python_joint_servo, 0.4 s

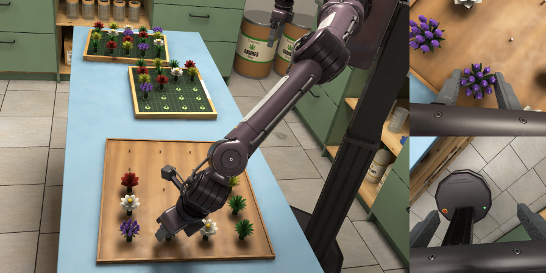R joints 148 27 -146 143 -39 16 -173, 308 -155 205, 0 0 -100, 0 -100 0, 110. L joints 77 94 -136 49 -13 51 59, 249 759 42, 39 -15 -91, -35 -94 0, 45. Torso joints 849. Base. Camera -7 1368 780, 27 -77 -57, -90 -42 14
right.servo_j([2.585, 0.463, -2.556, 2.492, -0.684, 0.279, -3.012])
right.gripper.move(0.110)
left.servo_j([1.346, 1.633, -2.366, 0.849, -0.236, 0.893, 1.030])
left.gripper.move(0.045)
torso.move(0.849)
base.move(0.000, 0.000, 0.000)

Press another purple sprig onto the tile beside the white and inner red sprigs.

right.servo_j([2.586, 0.464, -2.557, 2.494, -0.684, 0.278, -3.013])
left.servo_j([1.329, 1.659, -2.264, 0.864, -0.370, 0.877, 0.925])
left.gripper.move(0.032)
